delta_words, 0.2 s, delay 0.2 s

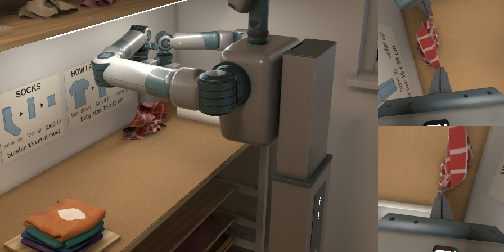R -107 774 2226, 0 100 1, -87 0 50, 3. L -194 703 2040, -2 100 4, 86 4 -51, 1. Base. Camera 892, 0 37 93, 100 1 0

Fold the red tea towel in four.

R right 7 up 42 near 45 tipaway 0 close 3 L left 4 up 15 near 65 tipnear 2 ccw 1 tipright 1 close 1 B500500500
